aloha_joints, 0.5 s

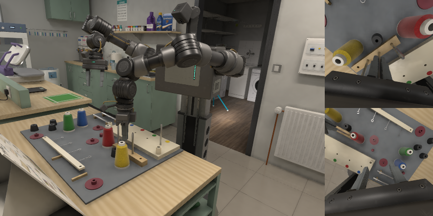R joints 132 49 -115 123 -73 18 -46, 474 -307 266, 18 10 -98, 49 -87 0, 54. L joints 103 -12 -121 68 -63 24 -69, 562 -33 89, 0 0 -100, -88 -48 0, 7. Torso joints 777. Base. Camera 1160 506 476, -82 -49 -30, -53 85 4
[1.803, -0.202, -2.104, 1.187, -1.102, 0.417, -1.213, 0.06, 2.297, 0.861, -2.000, 2.143, -1.280, 0.315, -0.806, 0.49, 0.777, 0.000, 0.000, 0.000]

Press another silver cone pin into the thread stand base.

[1.874, -0.150, -2.019, 1.354, -1.147, 0.393, -1.120, 0.00, 2.298, 0.861, -1.999, 2.145, -1.280, 0.315, -0.804, 0.49, 0.777, 0.000, 0.000, 0.000]
